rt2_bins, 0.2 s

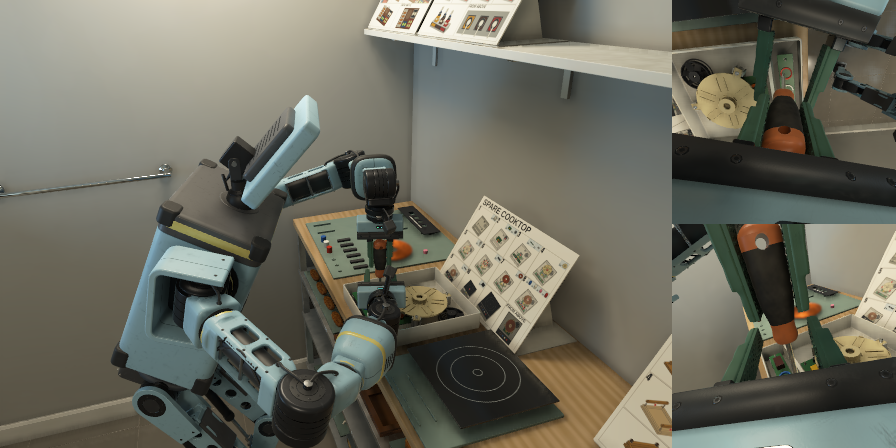R 444 -7 203, 1 100 -1, 100 -1 1, 50. L 445 -5 239, 0 -1 -100, -100 1 0, 33. Base. Camera 395 -1115 855, -5 91 -42, 100 3 -4

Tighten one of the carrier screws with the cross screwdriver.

0 128 122 128 128 128 128 138 128 128 128 128 128 128 255 128 128 128
